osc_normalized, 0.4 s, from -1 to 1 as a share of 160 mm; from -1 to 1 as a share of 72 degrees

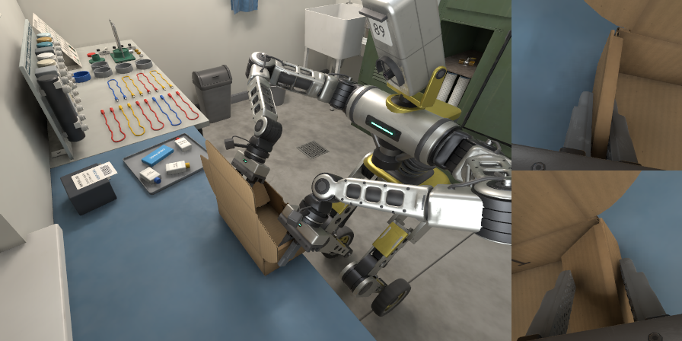R 540 -101 860, 62 15 -77, 4 -99 -16, 44. L 528 114 830, 59 2 -80, 3 -100 0, 9. Base. Camera 764 422 1428, -38 -67 -64, -86 51 -2

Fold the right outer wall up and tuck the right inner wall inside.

[-0.016, -0.038, -0.103, -0.232, -0.017, 0.133, 0.49, 0.000, 0.000, 0.000, 0.000, 0.000, 0.000, 0.88, 0.000, 0.000, 0.000]
